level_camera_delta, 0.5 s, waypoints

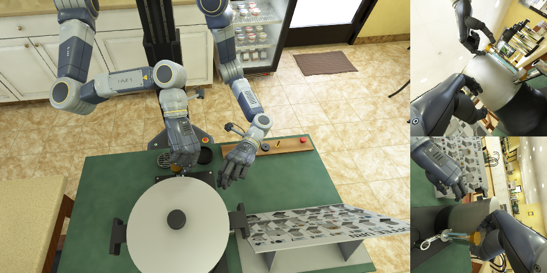R -81 520 282, -37 87 -34, 66 -1 -75, 22, tips 16 21 124, 15 71 125, 7 44 63, -10 43 56, -22 42 51. L 54 620 271, -32 61 -73, 44 78 45, 35, tips 15 -21 124, 24 -71 126, 7 -72 125, -10 -40 66, -21 -39 60. Base. Camera 807, -1 81 59, 100 2 0

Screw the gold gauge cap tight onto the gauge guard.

R500500500500455501501t499499500i500502500m499499509r500498508l501496506 L501500500500500500501t500500500i500500500m500500500r500500499l500500499 B500500500
